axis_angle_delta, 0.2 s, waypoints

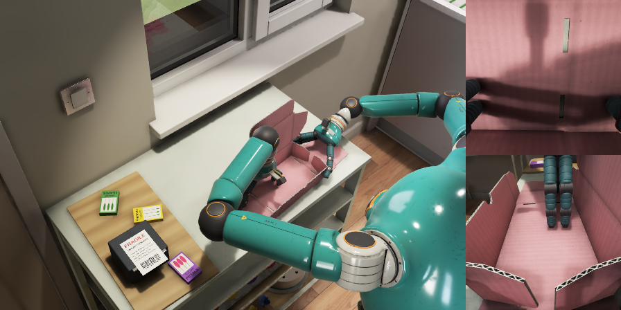R 473 -79 44, -7 93 -37, 100 7 -1, 126, tips 0 -84 140, 12 83 141, -12 80 143. L 490 97 17, 0 -1 -100, -1 100 -1, 121, tips 0 70 145, 12 -68 147, -12 -68 147. Base. Camera -142 800 1242, 49 -45 -75, -66 -75 2

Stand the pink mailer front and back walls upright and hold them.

right position: 0.1 0.3 -0.1; rotation: -0.02 0.32 -0.95 0.3; gripper: 11.6; thumb: 0.0 2.0 0.8; index: 0.0 -1.6 0.7; middle: 0.0 -1.9 0.7
left position: -0.1 0.1 -1.2; rotation: 0.93 0.33 0.18 1.6; gripper: 11.8; thumb: 0.0 -0.3 0.1; index: 0.0 0.0 0.0; middle: 0.0 0.0 0.0
